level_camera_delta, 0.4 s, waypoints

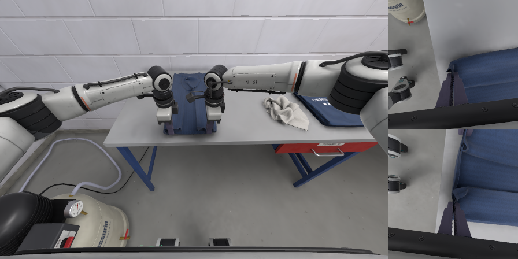R 69 448 400, 0 100 6, -2 -6 100, 5. L -106 450 396, 0 100 6, -2 -6 100, 5. Base. Head 0 48. Camera 1285, 0 74 67, 100 0 0

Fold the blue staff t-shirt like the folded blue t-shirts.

R500494498500500500495 L500493498500500500495 B500500500
